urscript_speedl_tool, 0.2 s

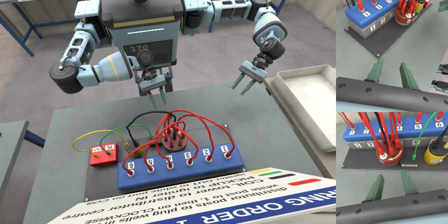R -63 594 425, 29 70 -65, -91 0 -40, 40. L 307 580 485, -55 70 -45, -63 1 78, 40. Base. Camera 765, -4 84 54, 100 4 0

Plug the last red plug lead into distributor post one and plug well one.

speedl(in_tool([0.000, 0.000, 0.000, 0.00, 0.00, 0.00]), a=5) # right
rq_move(163) # right
speedl(in_tool([0.000, 0.000, 0.000, 0.00, 0.00, 0.00]), a=5) # left
rq_move(163) # left
set_base([0.000, 0.000, 0.00])
